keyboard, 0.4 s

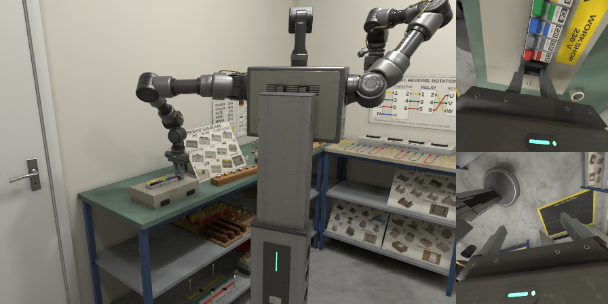R 654 105 1589, -1 100 0, 76 0 65, 110. L -250 553 1650, 0 100 1, -76 -1 65, 31. Base. Camera 635, 0 25 97, 100 1 0

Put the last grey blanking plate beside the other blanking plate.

L> r12 z11
